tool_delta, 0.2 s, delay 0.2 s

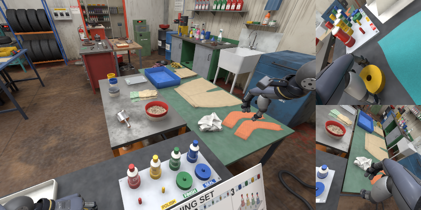R 343 318 399, 0 100 1, -4 -1 100, 32, tips 15 23 124, 24 71 126, 6 71 125, -10 41 66, -22 40 59. L -300 667 179, 0 100 -1, -89 0 -45, 90, tips 15 6 124, 23 -100 126, 6 -99 126, -10 -40 66, -21 -39 60. Base. Head 0 35. Camera 1540, 0 57 82, 100 0 0

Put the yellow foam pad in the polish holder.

R500500500500500500501t500501500i500500500m500500500l500500500 L500500504500500500497t500496500i500503500m500503500r500500500l500500500 B500500500 E501500
